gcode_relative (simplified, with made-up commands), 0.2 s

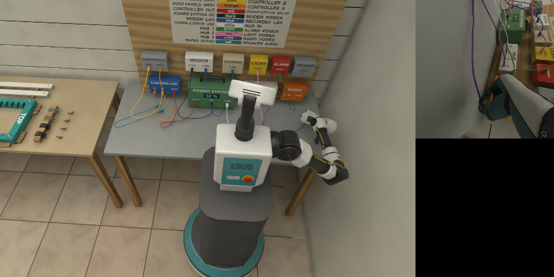R 508 -450 882, 71 -30 -64, 38 93 -2, 1, tips 14 35 124, 16 58 125, 7 45 63, -10 43 56, -22 41 51. Base. Camera -653 100 2168, 60 3 -80, 6 -100 1

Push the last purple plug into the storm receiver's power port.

G91 G1 X34.3 Y3.6 Z-5.2 A-0.1 B-0.2 C6.0 S0.0
